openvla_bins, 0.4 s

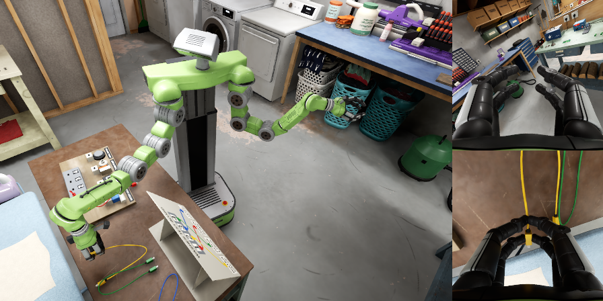R -506 394 963, 6 77 64, 45 55 -70, 0, tips 19 -4 147, 18 6 146, -18 12 146, -18 -9 145. L 662 -195 1208, 98 17 5, -15 95 -27, 29, tips 18 23 147, 18 -23 146, -18 -23 146, -18 23 146. Base. Camera 1078, 6 -70 -71

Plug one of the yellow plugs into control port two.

107 84 149 109 219 113 0 128 128 128 128 128 128 128 128 128 128 128 128 128 128 128 128 128 128 60 128 128 128 128 128 128 128 128 128 128 128 128 128 128 128
